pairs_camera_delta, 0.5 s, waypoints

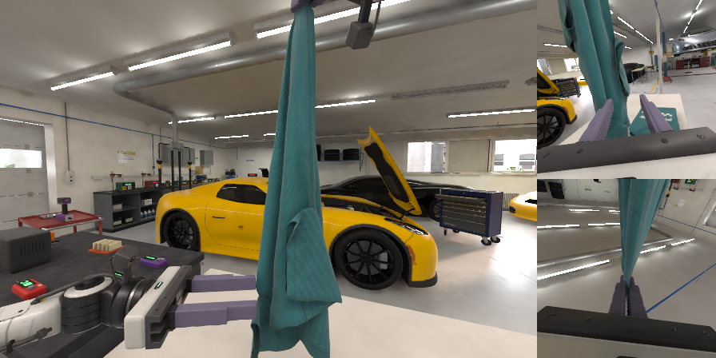R 61 -348 354, -29 -46 84, -95 1 -33, 4. L -34 204 316, 100 1 9, 9 5 -99, 57. Base. Head 23 3. Camera 580, 0 -100 -5

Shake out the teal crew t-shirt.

R: position x=+0 y=+0 z=+0 rotation rx=+0.1 ry=+0.0 rz=-0.1 grip=-3 | L: position x=+29 y=+0 z=+2 rotation rx=+0.0 ry=+0.4 rz=-0.9 grip=-29 | head pan=+0.0 tilt=+0.1
